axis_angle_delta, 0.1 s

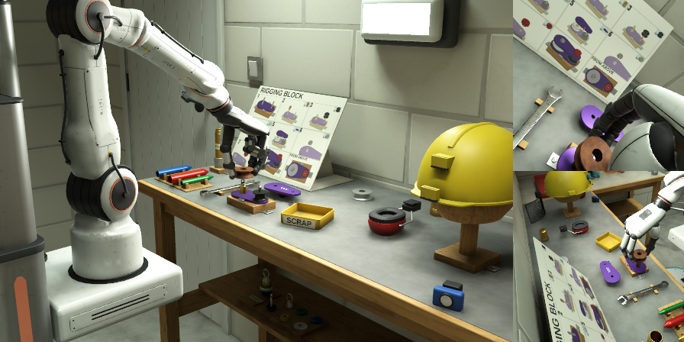R 538 103 98, 0 -1 -100, 100 -8 0, 46, tips 21 32 176, 34 99 178, 9 99 177, -14 61 79, -31 60 72. Base. Camera -511 -1127 533, 64 72 -26, 74 -67 -1

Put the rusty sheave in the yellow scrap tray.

position: 0.0 -2.9 0.0; rotation: -0.02 0.01 -1.00 2.9; gripper: 3.1; thumb: 0.2 1.7 -0.4; index: -0.1 -0.9 -0.2; middle: 0.0 -0.7 -0.2; ring: 0.0 0.0 0.0; little: 0.1 0.0 0.0
base: 0.0 0.0 0.0
